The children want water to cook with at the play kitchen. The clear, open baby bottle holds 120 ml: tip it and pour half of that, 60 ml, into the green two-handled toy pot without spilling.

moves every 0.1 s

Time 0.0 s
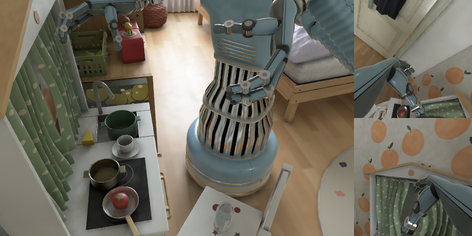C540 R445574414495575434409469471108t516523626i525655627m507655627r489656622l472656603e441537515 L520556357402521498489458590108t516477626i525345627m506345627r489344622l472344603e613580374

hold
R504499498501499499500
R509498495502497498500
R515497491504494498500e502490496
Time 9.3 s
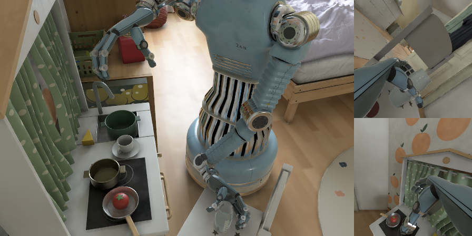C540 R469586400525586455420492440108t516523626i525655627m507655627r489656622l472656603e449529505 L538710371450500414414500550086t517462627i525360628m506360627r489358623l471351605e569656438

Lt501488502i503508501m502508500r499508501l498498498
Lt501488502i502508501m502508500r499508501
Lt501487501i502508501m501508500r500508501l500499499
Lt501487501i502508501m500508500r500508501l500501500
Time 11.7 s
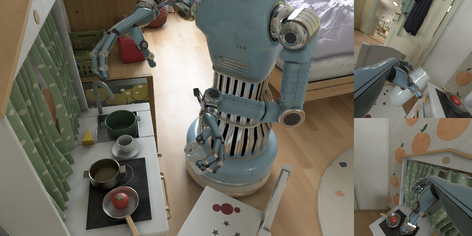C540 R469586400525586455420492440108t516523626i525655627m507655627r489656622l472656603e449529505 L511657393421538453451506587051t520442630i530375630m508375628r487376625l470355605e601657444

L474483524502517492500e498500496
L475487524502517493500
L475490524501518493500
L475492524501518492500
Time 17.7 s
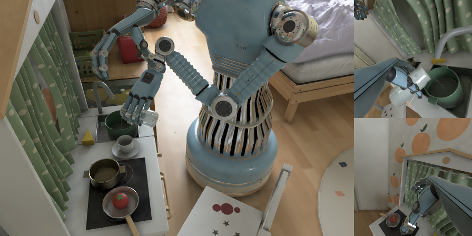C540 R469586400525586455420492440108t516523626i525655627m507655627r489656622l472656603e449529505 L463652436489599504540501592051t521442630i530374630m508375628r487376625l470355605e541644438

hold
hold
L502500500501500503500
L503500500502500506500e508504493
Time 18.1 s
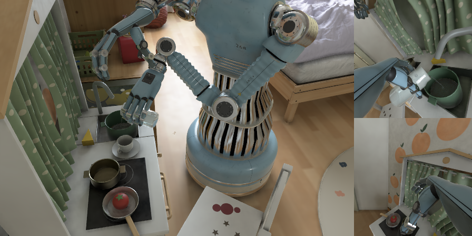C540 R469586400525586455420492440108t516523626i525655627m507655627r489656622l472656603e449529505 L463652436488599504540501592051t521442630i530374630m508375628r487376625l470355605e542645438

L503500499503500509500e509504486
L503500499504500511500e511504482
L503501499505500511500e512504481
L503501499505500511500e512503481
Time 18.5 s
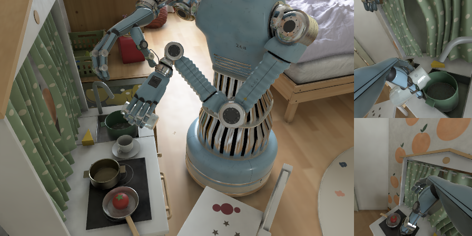C540 R469586400525586455420492440108t516523626i525655627m507655627r489656622l472656603e449529505 L464652436470595511540502592051t521442630i530374630m508375628r487376625l470355605e547647430

L503501499504500511500e513503483
L503501499504500511500
L507500498505500512500e526513504
L512497496505500513500e534517509
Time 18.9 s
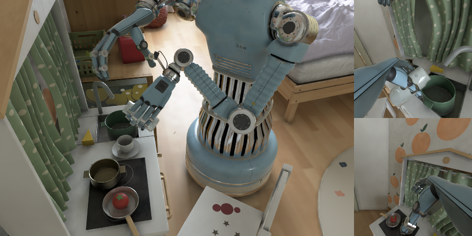C540 R469586400525586455420492440108t516523626i525655627m507655627r489656622l472656603e449529505 L465652436456588517540502592051t521442630i530374630m508375628r487376625l470355605e556650427

L519494493505499515500e540514501
L525493490505499516500
L528496486504496515500
L530499482503492513500
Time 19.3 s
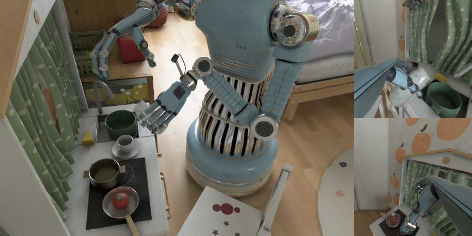C540 R469586400525586455420492440108t516523626i525655627m507655627r489656622l472656603e449529505 L475649430434573521535505594051t521442630i530374630m508375628r487376625l470355605e575655425

L530503477501488510500
L529506473500484508500
L528507472499482507500
L528508472499482507500e521501506
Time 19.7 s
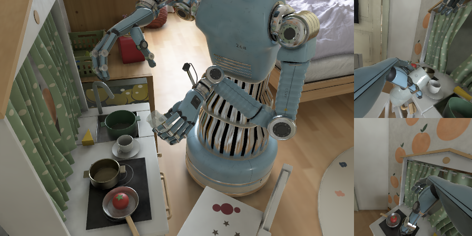C540 R469586400525586455420492440108t516523626i525655627m507655627r489656622l472656603e449529505 L488651418423563504511508599051t521442630i530374630m508375628r487376625l470355605e590656426

L528508472499482507500e518500505
L527508472499482506500e516499507
L527508473499482507500e514499508
L527509473499482507500e513499507
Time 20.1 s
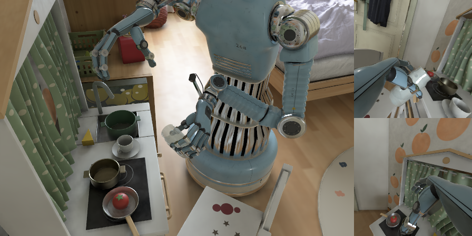C540 R469586400525586455420492440108t516523626i525655627m507655627r489656622l472656603e449529505 L500655404418554482484508598051t521442630i530374630m508375628r487376625l470355605e598656428

L527512473498482507500e511500507
L527513474497482507500e509500507
L527516475497482508500e507500507
L526519477497483508500e505500507
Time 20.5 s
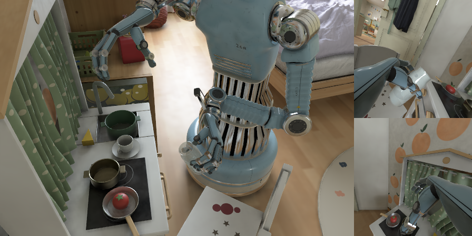C540 R469586400525586455420492440108t516523626i525655627m507655627r489656622l472656603e449529505 L511661392420542458457509590051t521442630i530374630m508375628r487376625l470355605e603655431

L525522478496483508500e502500506
L525525479495483508500e498501506
L524529481494484508500e495502507
L523533483494485508500e490503507
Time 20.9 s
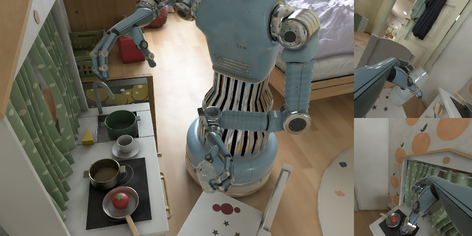C540 R469586400525586455420492440108t516523626i525655627m507655627r489656622l472656603e449529505 L522672381428528436436509576051t521442630i530374630m508375628r487376625l470355605e603656434

L522537485493485508500e485504506
L521540486492485508500e478504504
L521541486492485509500e471503500
L521542487493486508500e465502500
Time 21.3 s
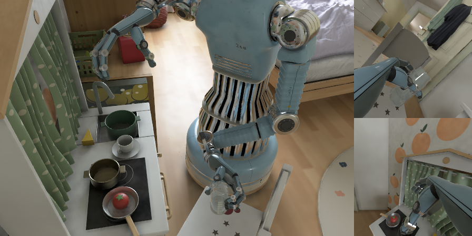C540 R469586400525586455420492440108t516523626i525655627m507655627r489656622l472656603e449529505 L532689374441509419420508559051t521442630i530374630m508375628r487376625l470355605e593657435

L517543490494489506500e461501502
L511542493497492505500e456499502
L506534496500495502500e461497501
L503525499501498500500
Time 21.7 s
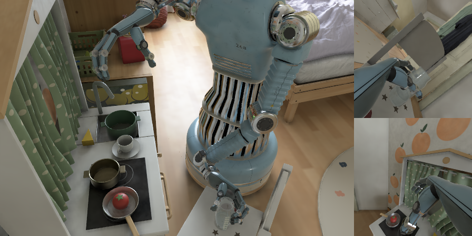C540 R469586400525586455420492440108t516523626i525655627m507655627r489656622l472656603e449529505 L537704371449500414414506551051t521442630i530374630m508375628r487376625l470355605e574657436

L501519501
L500513501
L500507500
hold
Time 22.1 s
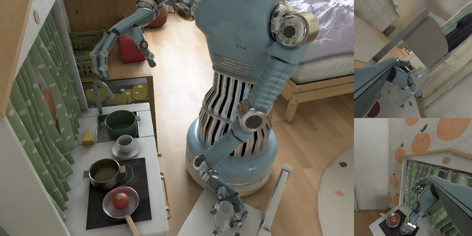C540 R469586400525586455420492440108t516523626i525655627m507655627r489656622l472656603e449529505 L537710371449501414414506551051t521442630i530374630m508375628r487376625l470355605e564654436

hold
hold
L500492500
L499482500e536508496
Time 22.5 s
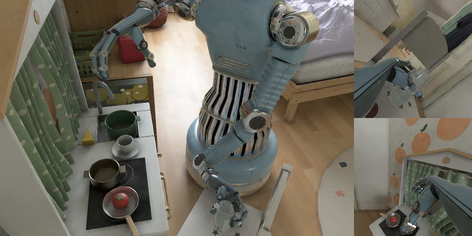C540 R469586400525586455420492440108t516523626i525655627m507655627r489656622l472656603e449529505 L537708371450501414414506550051t521442630i530374630m508375628r487376625l470355605e568655436

L499471501501501499500e545507494
L497462503502504498500e547504495
L493455508504508496500
L489452514506511494500e548499508
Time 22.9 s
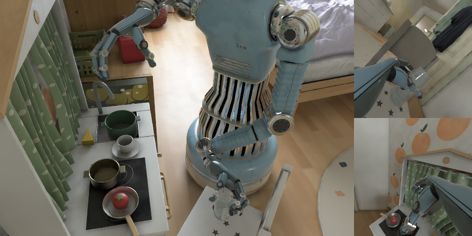C540 R469586400525586455420492440108t516523626i525655627m507655627r489656622l472656603e449529505 L534691374443510418418506557051t521442630i530374630m508375628r487376625l470355605e589657434

L487451516507514492500e542498519
L486451516507515492500e535496515
L485454516506514492500
L482458517506515492500
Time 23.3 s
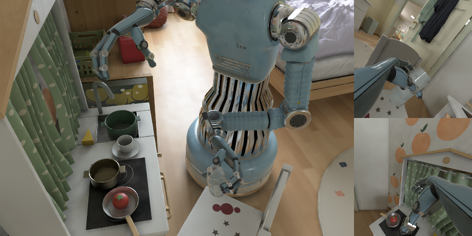C540 R469586400525586455420492440108t516523626i525655627m507655627r489656622l472656603e449529505 L528673381432526432431507572051t521442630i530374630m508375628r487376625l470355605e604656440

L480464519505516492500
L478469520504516492500e507498495
L476474521503516492500e502499493
L475477522503516493500e498500494
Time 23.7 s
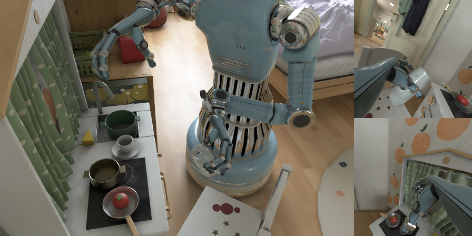C540 R469586400525586455420492440108t516523626i525655627m507655627r489656622l472656603e449529505 L519660391422541452451508587051t521442630i530374630m508375628r487376625l470355605e608655439

L473481523503517493500
L472485524502517493500
L472488525501517493500
L471490525501517493500
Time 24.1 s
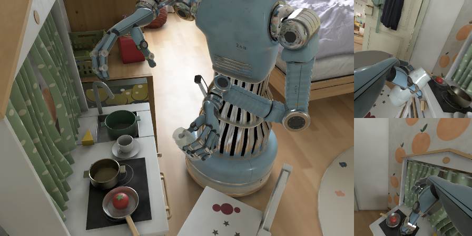C540 R469586400525586455420492440108t516523626i525655627m507655627r489656622l472656603e449529505 L505653404418553477478509597051t521442630i530374630m508375628r487376625l470355605e604656437

L471492525501518493500
L470493526501518493500e483502489
L470494526501517493500
L469495526501517493500
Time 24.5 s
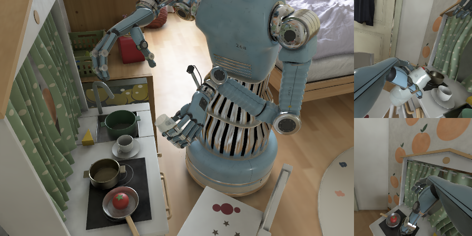C540 R469586400525586455420492440108t516523626i525655627m507655627r489656622l472656603e449529505 L493651415421561496502509600051t521442630i530374630m508375628r487376625l470355605e596657434

L469495525501518494500
L470495525501517494500e475500488
L473494523501515494500e472498484
L477495519501513494500e475497486
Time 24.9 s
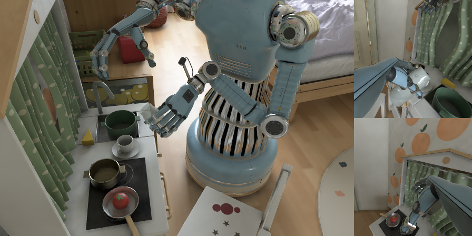C540 R469586400525586455420492440108t516523626i525655627m507655627r489656622l472656603e449529505 L479649428430569518530505595051t521442630i530374630m508375628r487376625l470355605e585657430

L483497514501510496500e482498492
L489498509501507498500
L494498505
L498498502500501500500
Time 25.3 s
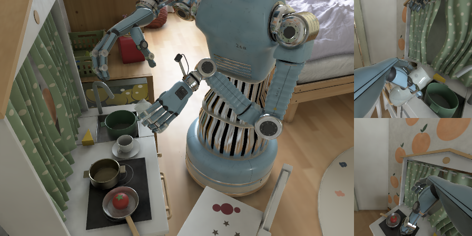C540 R469586400525586455420492440108t516523626i525655627m507655627r489656622l472656603e449529505 L475648432434571525538503592051t521442630i530374630m508375628r487376625l470355605e579656428

hold
hold
hold
L496501501499500497500
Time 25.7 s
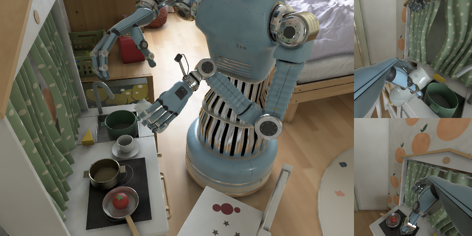C540 R469586400525586455420492440108t516523626i525655627m507655627r489656622l472656603e449529505 L475649432435572524538503592051t521442630i530374630m508375628r487376625l470355605e579656427

L491502503497500494500
L486503505496500491500
L482504506496500489500
L481505507495500487500
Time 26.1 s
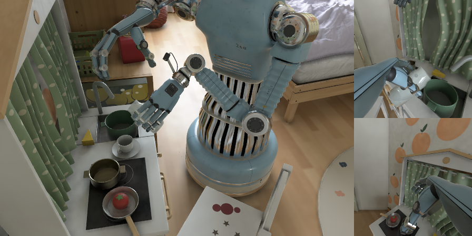C540 R469586400525586455420492440108t516523626i525655627m507655627r489656622l472656603e449529505 L469651434444580521539503592051t521442630i530374630m508375628r487376625l470355605e568655430

L483505506495501487500
L487502505495501487500e468489499
L492500503495500487500e468486491
L495499502496500489500e472485488
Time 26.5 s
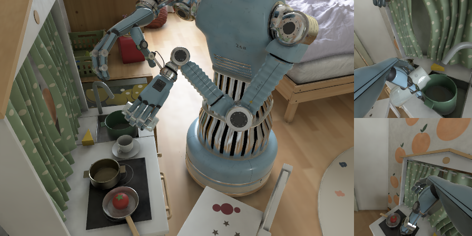C540 R469586400525586455420492440108t516523626i525655627m507655627r489656622l472656603e449529505 L464653436461591514539503592051t521442630i530374630m508375628r487376625l470355605e554650430

L498498501497500491500e478486488
L499498501497500493500e483489490
L499498501498501494500
L499498500499501495500e489493496
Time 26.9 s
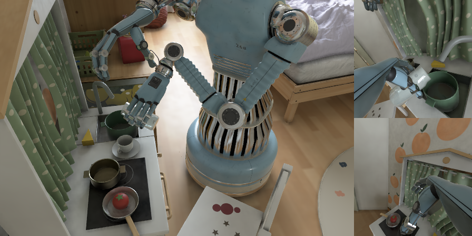C540 R469586400525586455420492440108t516523626i525655627m507655627r489656622l472656603e449529505 L464653436472596510540502592051t521442630i530374630m508375628r487376625l470355605e546645427

L499498500499500495500
L499499501498500495500
L499499501498500495500e497501512
L500499500498500495500e500503517
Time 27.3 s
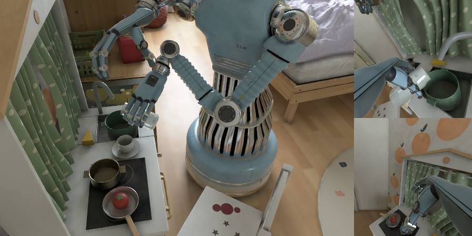C540 R469586400525586455420492440108t516523626i525655627m507655627r489656622l472656603e449529505 L463652436480598507540501592051t521442630i530374630m508375628r487376625l470355605e543644428

L500499500498500496500e499502515
L499499501498500496500e498501513
L499499501498500495500e497500514
L499498500498500496500e497499513
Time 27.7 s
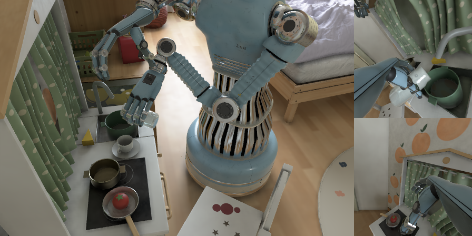C540 R469586400525586455420492440108t516523626i525655627m507655627r489656622l472656603e449529505 L463652436487599505540501592051t521442630i530374630m508375628r487376625l470355605e542644435

L499499501499500497500
L499500501499500498500e498500507
L500499500
hold
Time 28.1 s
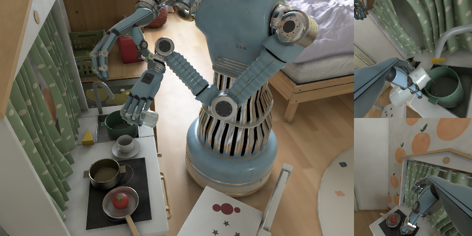C540 R469586400525586455420492440108t516523626i525655627m507655627r489656622l472656603e449529505 L463652436490599503540501592051t521442630i530374630m508375628r487376625l470355605e541644438

hold
hold
hold
hold
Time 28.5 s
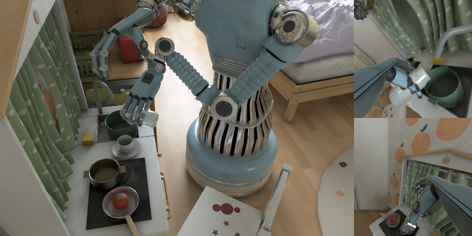C540 R469586400525586455420492440108t516523626i525655627m507655627r489656622l472656603e449529505 L463652436490599503540501592051t521442630i530374630m508375628r487376625l470355605e541644438

hold
hold
hold
hold
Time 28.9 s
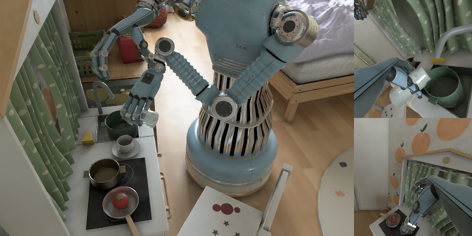C540 R469586400525586455420492440108t516523626i525655627m507655627r489656622l472656603e449529505 L463652436490599503540501592051t521442630i530374630m508375628r487376625l470355605e541644438

hold
hold
hold
hold
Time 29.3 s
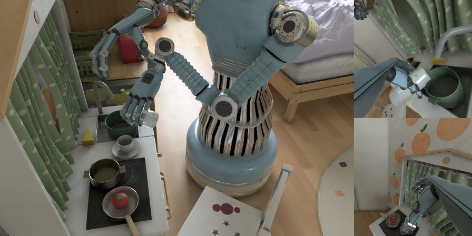C540 R469586400525586455420492440108t516523626i525655627m507655627r489656622l472656603e449529505 L463652436490599503540501592051t521442630i530374630m508375628r487376625l470355605e541644438

L501499500502500503500
L502499500503500506500e507503492
L503500500503500509500e509503485
L503500499504500510500e510504482
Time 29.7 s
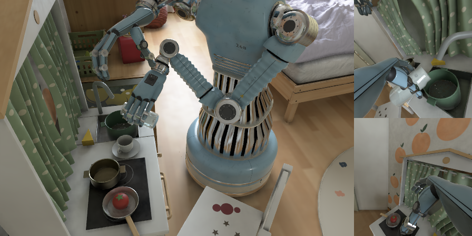C540 R469586400525586455420492440108t516523626i525655627m507655627r489656622l472656603e449529505 L463652436479598508540501592051t521442630i530374630m508375628r487376625l470355605e544645434

L503501499504500511500e511504481
L503501499504500512500e512503480
L503501499505500511500e514504482
L504501499505500511500e519508493
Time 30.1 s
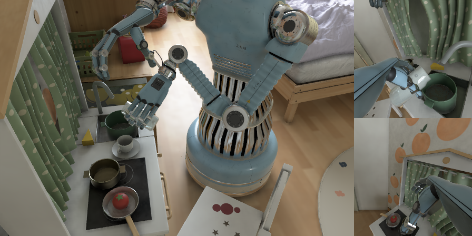C540 R469586400525586455420492440108t516523626i525655627m507655627r489656622l472656603e449529505 L464652436465593513540502592051t521442630i530374630m508375628r487376625l470355605e550647426

L507499498504500512500e528514504
L512497496505500514500e535516507
L519495492506499515500e541514499
L525493489505499516500
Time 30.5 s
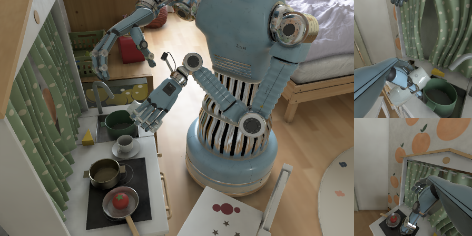C540 R469586400525586455420492440108t516523626i525655627m507655627r489656622l472656603e449529505 L469650433444580521539503592051t521442630i530374630m508375628r487376625l470355605e565653427

L529494485504496515500
L530497479503491513500
L529500474501486509500
L528502470499483506500
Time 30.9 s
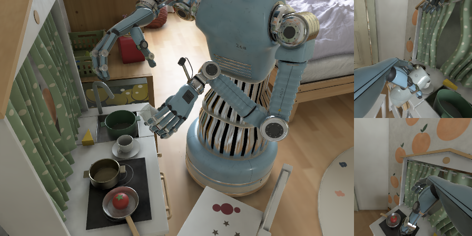C540 R469586400525586455420492440108t516523626i525655627m507655627r489656622l472656603e449529505 L482649423428568514524506597051t521442630i530374630m508375628r487376625l470355605e583656424

L528502468499482506500e521501503
L528503467499481506500e518500503
L527503467499481506500
L527503468499481505500
